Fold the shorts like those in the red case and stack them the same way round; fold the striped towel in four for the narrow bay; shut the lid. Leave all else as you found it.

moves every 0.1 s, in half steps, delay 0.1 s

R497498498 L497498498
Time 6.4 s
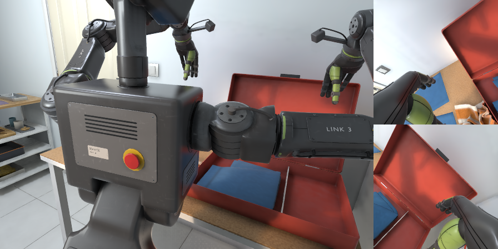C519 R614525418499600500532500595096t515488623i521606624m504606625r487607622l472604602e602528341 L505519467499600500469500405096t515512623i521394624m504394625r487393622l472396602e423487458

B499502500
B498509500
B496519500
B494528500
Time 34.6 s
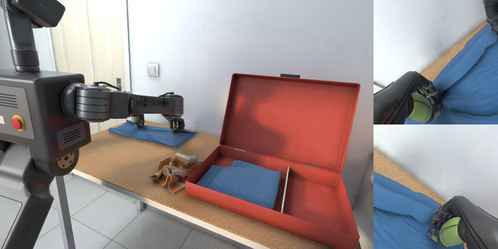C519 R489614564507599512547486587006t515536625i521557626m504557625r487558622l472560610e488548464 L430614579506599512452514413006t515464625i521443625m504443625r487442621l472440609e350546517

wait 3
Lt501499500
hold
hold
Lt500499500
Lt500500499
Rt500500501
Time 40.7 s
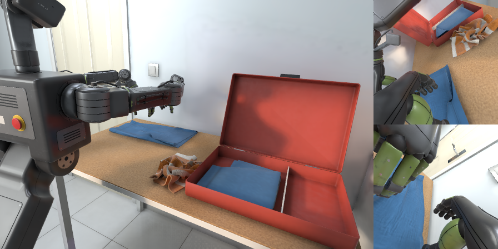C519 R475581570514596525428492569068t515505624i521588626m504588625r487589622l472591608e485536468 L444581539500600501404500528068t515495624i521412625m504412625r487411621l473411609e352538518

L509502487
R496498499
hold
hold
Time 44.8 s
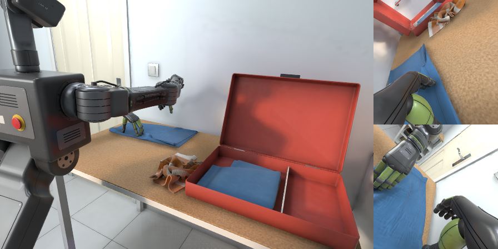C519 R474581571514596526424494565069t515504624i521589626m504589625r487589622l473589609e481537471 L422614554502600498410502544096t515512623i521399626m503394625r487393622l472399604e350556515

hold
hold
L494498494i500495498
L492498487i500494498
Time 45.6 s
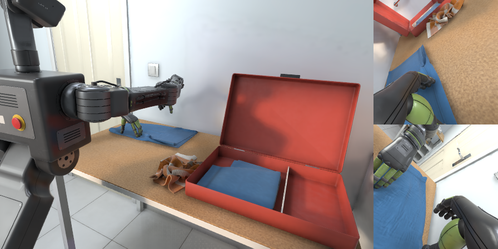C519 R474582571514596526424494565069t515504624i521589626m504589625r487589622l473589609e481537471 L420615551502600499410502544096t515513623i521393624m503394625r487393622l473399604e344557516

L488498478m501500500
L490500482500502500500i501501501
Li501502501
Lt499500500
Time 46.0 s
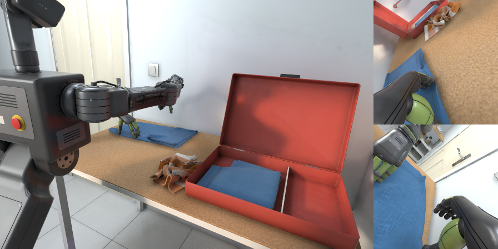C519 R474581571514596526424494565069t515504624i521589626m504589625r487589622l473589609e481537471 L418615546502600499411502545096t516513623i521393624m504394625r487393622l473399604e337557517

L498498499
hold
L498496499
L498486499500498500500
L498474499500494500500
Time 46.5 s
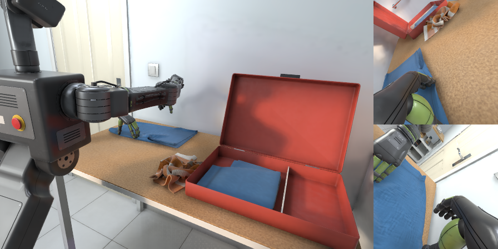C519 R474581571514596526424494565069t515504624i521589626m504589625r487589622l473589609e481537471 L418615546502600499411502545096t515513623i521395624m504394625r487393622l473399604e337557517

L501466503500488500500
L505464510500482500500
L512474525500480500500
L515490539500480500500
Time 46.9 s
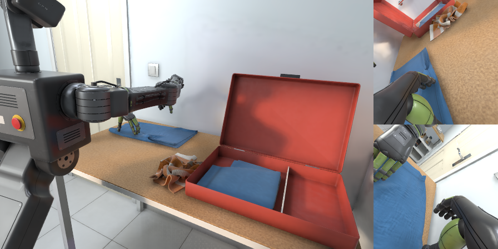C519 R474581571514596526424494565069t515504624i521589626m504589625r487589622l473589609e481537471 L419609547502600499407502537096t515513623i521395624m504394625r487393622l473399604e335554518

L520498546500478500500
L518502545503480499500
L514516533503486499500
L509528520500492500500
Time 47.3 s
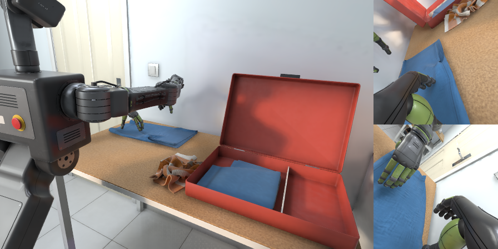C519 R474582571514596526424494565069t515504624i521589626m504589625r487589622l473589609e481537471 L423608557502600499403502522096t515513623i521395624m504394625r487393622l473399604e342553517

L505532508500496500500
L500526500
L497514498
hold
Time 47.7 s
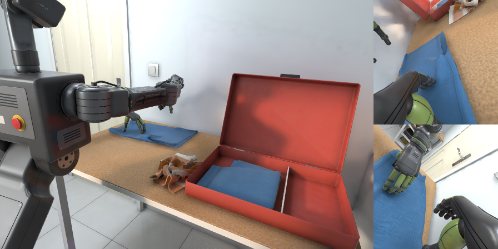C519 R474582571514596526424494565069t515504624i521589626m504589625r487589622l473589609e481537471 L424615560502600499402502518096t515513623i521395624m504394625r487393622l473399604e348556516

L493498493
L488498485t500499500m499500500
L485500478
L486498474t501500500e466500504
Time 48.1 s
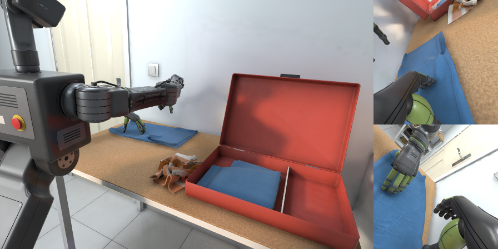C519 R474582571514596526424494565069t515504624i521589626m504589625r487589622l473589609e481537471 L423615559502600500402502518096t514512623i521395624m504393625r487393622l473399604e345556516

L484498473e466498504
L484498473
L486498477m501501500
L489498481t502500500
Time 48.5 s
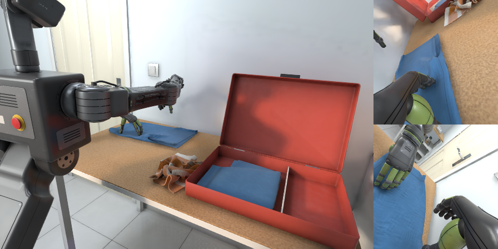C519 R474581571514596526424494565069t515504624i521589626m504589625r487589622l473589609e481537471 L420615554502600500402502518096t515512623i521395624m503393625r487393622l473399604e337556517

L494498487
L497498493
hold
Lt500499500
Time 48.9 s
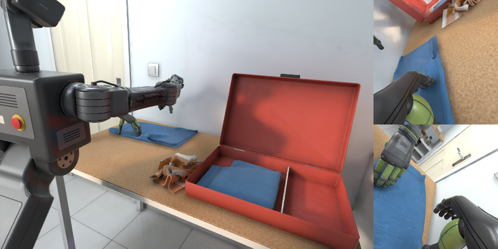C519 R474581571514596526424494565069t515504624i521589626m504589625r487589622l473589609e481537471 L419615551502600500402502518096t516512623i521395624m504394625r487393622l472398604e334557517

hold
Lm500500501
hold
L501498498
Lt500499500
Lt500498500
Lt500496501
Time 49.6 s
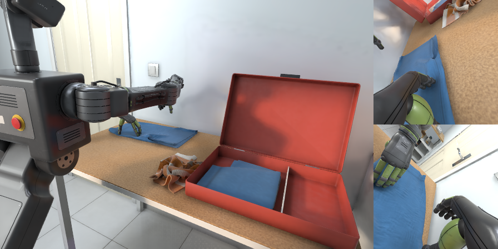C519 R474581571514596526424494565069t515504624i521589626m504589625r487589622l473589609e481537471 L419615552502600499402502518096t516511623i521395624m504394626r487393622l472398604e334557517

hold
Lm500500499
Lt499499500
Lm501499499
Lm500499500
Lt500499500
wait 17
Lt501499500m500501500
hold
hold
hold
hold
Lm500499500
hold
hold
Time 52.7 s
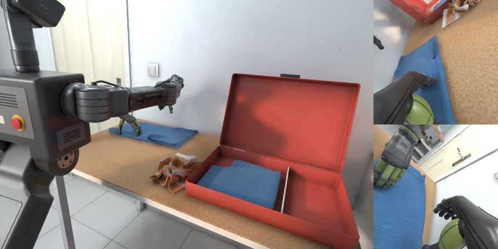C519 R474581571514596526424494565069t515504624i521589626m504589625r487589622l473589609e481537471 L419615552502600499402502518096t515508623i521395624m504393626r487393622l472397603e334557517

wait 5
Lt499500500
hold
hold
hold
hold
Lt500499500
hold
Lm500500501
hold
hold
hold
Lm500500499
Lt501500500
hold
hold
hold
hold
L498500499
L498504499
L498504496t500500501
hold
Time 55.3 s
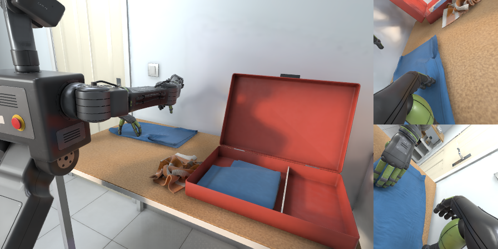C519 R474581571514596526424494565069t515504624i521589626m504589625r487589622l473589609e481537471 L419615552502600499402502518096t516508623i521395624m504394625r487393622l472397603e334557517

L495502492i500499500
L492502487
L488504482
L486504477m500500501
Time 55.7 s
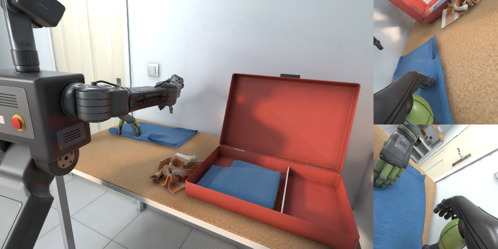C519 R474582571514596526424494565069t515504624i521589626m504589625r487589622l473589609e481537471 L419615550502600500402502518096t514508624i521395624m504393625r487393622l472397603e333557517

L486502474
L485502476m501501501
L489502481t500503500
L491502485t499504499m502503500
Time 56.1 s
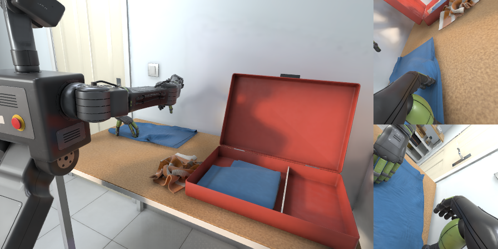C519 R474581571514596526424494565069t515504624i521589626m504589625r487589622l473589609e481537471 L416615546503600500402503518096t516508624i521395624m503392625r487393622l472397603e328558517

hold
Lm502503500
hold
Li500498499m502503501
Lm502504501
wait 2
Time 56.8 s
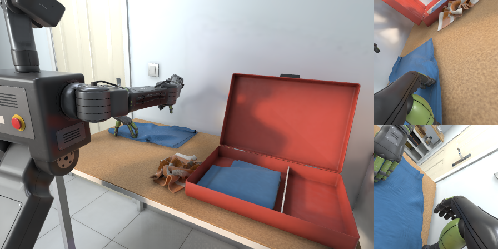C519 R474581571514596526424494565069t515504624i521589626m504589625r487589622l473589609e481537471 L416616545503600500402503518096t515512623i521395625m504392625r487393622l472397603e326558517

hold
Li500496499
Lm501504501
R497496498 L498498496t500499501i500498499m501506501r500502500l500499500
R492498497499502502500 L498490496501502503500
R485500497498504503500 L499476497501504503500t500496501i500504501m501509500r500504500l500502501
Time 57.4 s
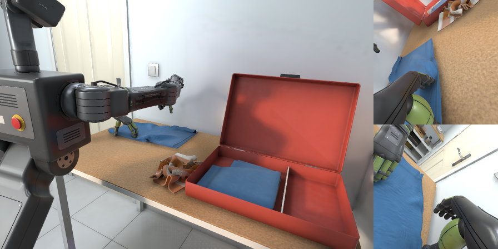C519 R474581571514596525424494565069t515504624i521589626m504589625r487589622l473589609e481537471 L416615545502600499402502518096t515512623i521393624m504395625r487394622l472396603e326558517

R477504495495508504500 L502454501501504503500t500497501i500504502m501507500e511472509
R476504494494510506500 L505442503501506503500t500496501i500505502m500501500r500506500l500503502e511462509
R483502493497510505500 L506452502502508501500t500497501i500505501m499499500r500503500e513474506
R489502495498508503500t500502500m500499500 L507470500503510499500t500496501i500505501m499500500r500506500
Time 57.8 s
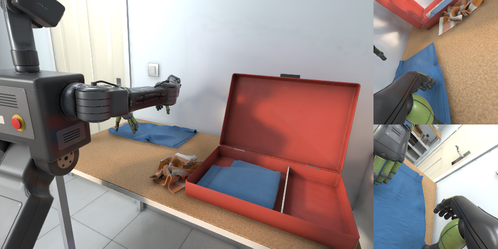C519 R470583571512597521428493569069t515504624i521589626m504589625r487589622l473589609e481537471 L416606545500600500402500522093t515508624i521398625m505401626r487400622l472399604e327552518

R492502495498506503500t500501500m500500501 L510476499503510499500t500491502i500503501m499503500r500505500l500505502
R492502495498506503500t500502500m500499500r500499499l500501500 L513476502503510499500t500496500i500503500m500504500l500504502
R492504495498508503500t499500500i500499500 L516472501504510498500m500504500l500502501
R492504495498506503500t500501500i500501500r500499500 L519472500504510498500i500506499m500504500r500503500l500504502
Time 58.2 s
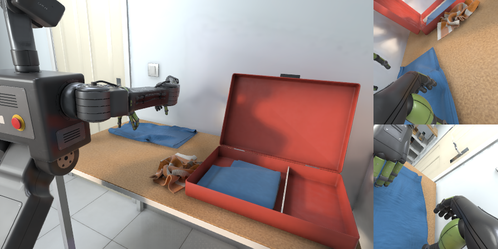C519 R468584570510598519432493573068t515506624i521589626m504588625r487589622l473590609e482537470 L419601546501600502404500529082t515501625i521404626m504404626r487405622l472403606e330550519

R493504493498506503500i500499500 L523472498503510499500t500499499i500501499m500504500r500503500l500503501
R491504492499506502500t500501500i500501500 L524472499503510499500t500497500i500502500m500504500r500505500l500504502
R493506493497506501500i500499500 L526470500504510498500t500496500i500504500m500504500l500503501
R493504493496506502500 L525472502504510498500t500496500i500504500m500504500r500504500l500502501
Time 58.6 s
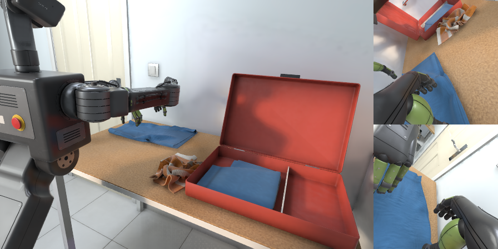C519 R467585569509598517436493576067t515506624i521589626m504588625r487588622l473590609e483538469 L424596547502600504407501537077t515500625i521407626m504409626r488409622l472408608e336548519

R492502495498506503500 L521476501503508499500t500496500i500503500
R496502495 L516482498503506499500t500497500i500503500
R498500496500502500500 L507490497t500497500i500501500m500501500
L501496498t500488500i500506500m500504499
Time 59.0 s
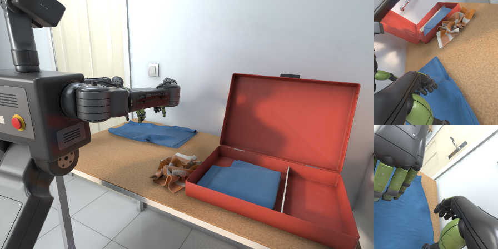C519 R466586568508598515439493579066t515506624i521588626m504588625r487588622l473590609e483538469 L429591547503600506409500542068t515495625i521412626m504412626r488412622l472410609e342545519

Lt500496500i500502500m500502500
Lt500488500i500507500m500503500
Lt500505500i500498500m500498501 B500501502
Lm500498500 B502505512
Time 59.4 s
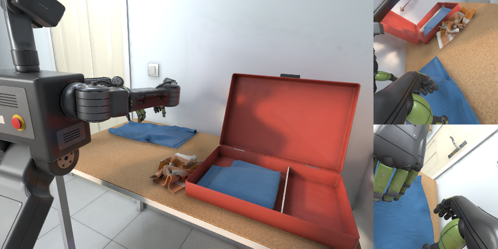C519 R466586568508598515439493579066t515506624i521588626m504588625r487588622l473590609e483538469 L429591547503600506409500542054t515486625i521417626m504415625r488412622l472410609e342545519

B505511530
B507517546
B508522556
B508522556
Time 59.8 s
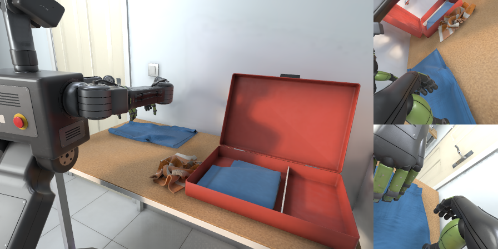C519 R445586580506599516431493572066t515506624i521588626m504588625r487588622l473590609e475538480 L411591555502600507405500532064t515493625i521413626m504413625r488412622l472410609e331545519

B507519548
B505512532
hold
hold
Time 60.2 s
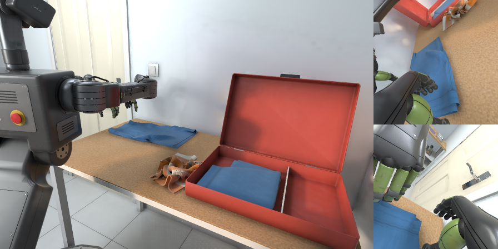C519 R417586592505598516423494563066t515506624i521588626m504588625r487588622l473590609e458538498 L386591563503600507402501520065t515493625i521413626m504413625r488412622l472410609e309545516

hold
hold
hold
hold
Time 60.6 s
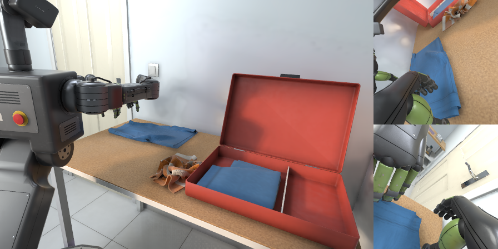C519 R420586591505598517423493564066t515506624i521588626m504588625r487588622l473590609e458538498 L389591562502600507402500521065t515493625i521413626m504413625r488412622l472410609e310545516

hold
hold
hold
hold
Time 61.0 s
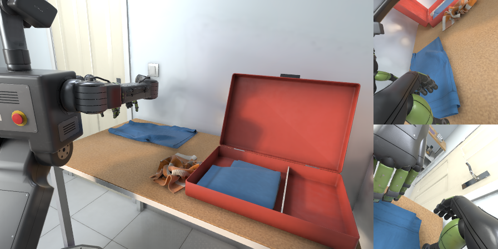C519 R419586591505598517423493563066t515506624i521588626m504588625r487588622l473590609e458538498 L388591562502600507402500521065t515493625i521413626m504413625r488412622l472410609e310545516

R492504497 L501504498
R487514498498500499500 L504510501499502497500
R479524499 L508518503499504497500
R474530500498500496500 L509522504501504496500
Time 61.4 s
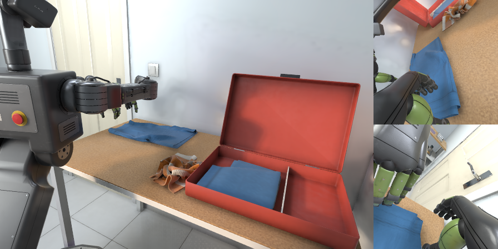C519 R417589591505599516423494564066t515506624i521588626m504588625r487588622l473590609e457539499 L389593563503600506402502522065t515493625i521413626m504413625r488412622l472410609e311546516

R472532499498500496500 L511524505501504496500
R474534500498500496500 L509526504501506496500
R477534499 L509526504501506496500
R477534499497500498500 L508528503501506496500
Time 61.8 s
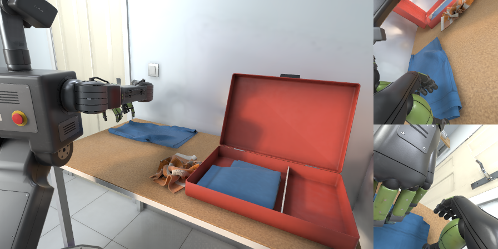C519 R412597592508599514423497564066t515506624i521588626m504588625r487588622l473590609e452542500 L391599564506600506403505526065t515493625i521413626m504413625r488412622l472410609e315549515

R482536498497500498500 L506530502501506496500
R483538496498500496500 L502532501501504496500
R488540497 L500534500
R489540498 L500534500
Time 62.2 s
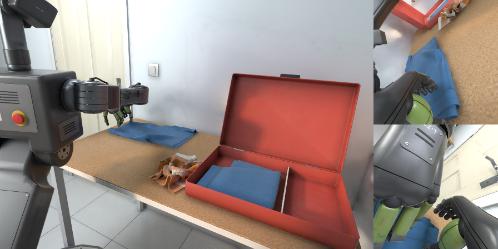C519 R408605592510599512423500564066t515506624i521588626m504588625r487588622l473590609e446546502 L393606566510599506405508529065t515493625i521413626m504413625r488412622l472410609e320553514

R494540498 L501536498
R495538497 L501534498
R498530496 L499528497
R499520494 L498520496
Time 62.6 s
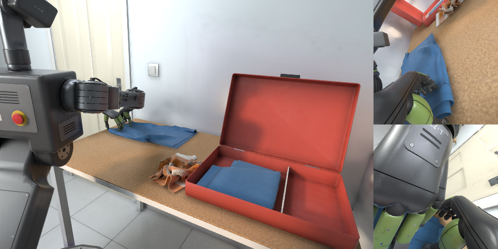C519 R407614592510599512423500564066t515506624i521588626m504588625r487588622l473590609e441551502 L393614566510599506405508529065t515493625i521413626m504413625r488412622l472410609e324557513

R499510494 L497512498
Rt501500500
hold
R501506498
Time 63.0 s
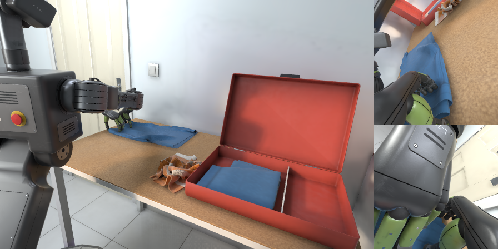C519 R407616592510599512423500564066t513507624i521588626m504588625r487588622l473590609e440552502 L393615566509599507404507529065t515493625i521413626m504413625r488412622l472410609e326557513

Rt503502500i500497499m500497500r500497500l500497500 L497510498i500499500r500504500l500503500
R502506497t502507500i500498500m500498500r500495500l500495500 L499508497501500503500t500494500i500502500m500502500r500506500l500506500
R503504495501500503500t502515500i500494500m500496500r500495500l500495500 L503506499501500506500t500486500i500506500m500504500
R506504494t503525498i500490500m500494500r500496500l500496500 L506506499t501477497i500511499m500506499
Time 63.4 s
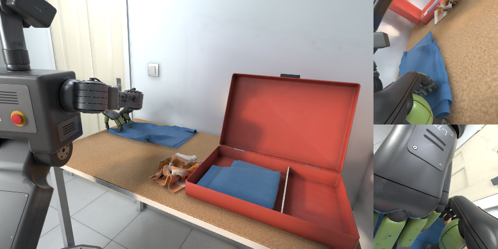C519 R407616592511599512423501564063t513507624i521586625m504586625r487584622l473586609e440552502 L393615566507600507404504529064t516493625i521414626m504414625r488417622l472415609e326557513

R504504493t504533495i499485499m500491499r500497500 L507506497500500500500t501475496i500513499m500507499r500502500l500502500
R502506494t503530493i499486498m500490498r500494500l500495500 L504504498t502474494i500518498m500511499r500507500l500506500
R501506496t502517497m500491499r500491500l500492500 L501504498t500488497i500514498m500510499r500510500l500509500
R499504494t501505500i500496500m500493500r500490500l500490500 L499504497t499499500i500509499m500508500r500510500l500510500
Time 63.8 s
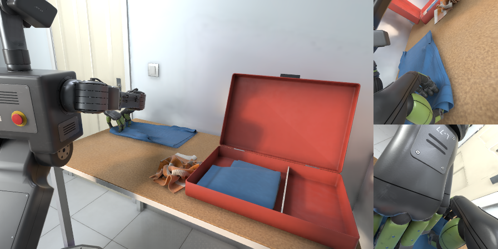C519 R409616591510599512423500564024t516534621i520570624m504576624r487579622l473581609e442553501 L396615566507600507404504529023t517463620i521426625m504424624r488422622l472420609e329556512

R500502493t500499501i501499500 L498504496t499505502r500508500l500508500
R503504492t500495502i501502501m500500501r500497500l500498500e507496500 L498504496501500503500t499508503i500502501m500501501r500502500l500502500
R503504492t500489503i500504501m500502501r500501500l500502500 L498504496t499511503i500499501m500499501r500498500l500498500
R505504492t500485503i500505501m500503501r500503500l500503500 L498504496t499514503i500497501m500497501r500495500l500495500
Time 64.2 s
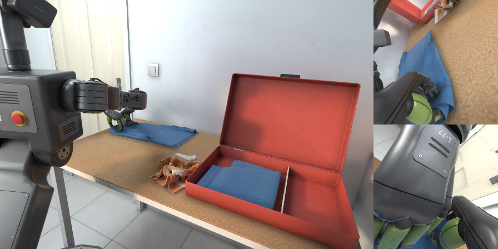C519 R409616591509599512423499564021t515535622i521570625m504572625r487571622l473573609e444552501 L397615566507600507404504529023t516467622i521430625m504429625r488430622l472428609e329556512

R507504493t500487503i500501501m500500501r500501500l500501500 L501504496t499510502i500499501m500499501r500498500l500498500
R507506493t501487502m500499500l500499500 Lt500509502i501498501
R508506491t501493502i500496500m500496500r500496500l500497500 L501506496t500505501r500505500l500504500
R508506491t501503500i500496499m500498499r500494500l500494500 L501506496t500497500i500501500m500501500r500507500l500507500
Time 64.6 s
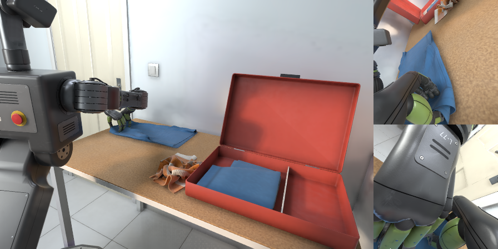C519 R409615590509599513423499564030t514527623i521572626m504572626r487573622l473574609e445552501 L397615566507600507404504529029t515474624i521431625m504429625r488427622l472426609e330556512

R510506492t502511498i500493498m500496499r500494500 L503506495t501490498i500504499m500503499
R507506493t502512497i500492498m500496499l500496500 Lt501488497i500505499m500503499
Rt501507498i500495499m500497499r500497500l500497500 L501506496t501491498r500502500l500502500
Rt501501500i500498500m500499500 Lt500499500i500501500r500502500
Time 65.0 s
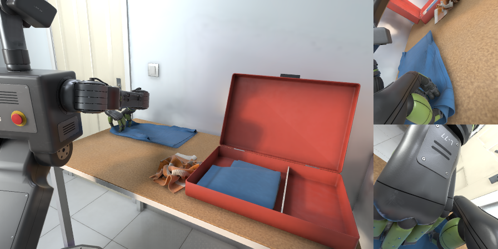C519 R410616589509599512423499564016t515536622i521566624m504568624r487567622l472569609e447551500 L398615565506600507404504529017t516465622i521435624m504432624r488434622l472432609e331556512

Rt500497501r500498500l500498500 Lt500503501l500502500
Rt500496502i500501501m500501501l500498500 Lt500504502i500499501r500502500
R503504495t501502500i500497500m500499500r500498500 Lt500497500i500502500m500502500
R506504494t502513496i500492498m500495499 L501504496t501486495i500508498m500504499
R510506492t503521492i500486496m500492498r500498499l500498500 L502504494t502477490i500513496m500507498r500501500l501502500
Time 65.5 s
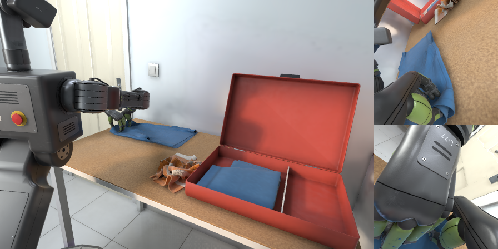C519 R410615589509599513423499564016t515536622i521566625m504568625r487565622l472566609e447551500 L398615565507600507404504529017t516466623i521435624m504433624r488437622l472434609e331556512

R510504492t503520492m500493498r500498499 L503504492m500507498r500502500
R510504492i499488497m500494499r500497500l500497500 L502504494t502488495i500509497l500502500
R510504492t502513494i499487496 L503504492i500510498m500504500r500502500l500502500
R510504492t502513494m500495499r500497500l500498500 L503502492t502488495i499511497m500504499r500502500l500502500
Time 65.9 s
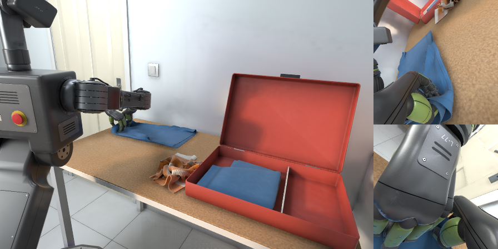C519 R412616589509599513423499563001t516546620i521563625m504562624r487562622l472564609e449552500 L399615565506600507404504529000t516454619i521440623m504438623r488439622l472436609e331556512

R510504492t502514493i500486495m500494498l500498500 L503504492t502487495m500505499r500502500l500502500
Rt502515493r500498500l500498500 L503504492t502486494i499511496m500505499r500502500l500503500
Li500512496r500502500
Lt503485493r500502500
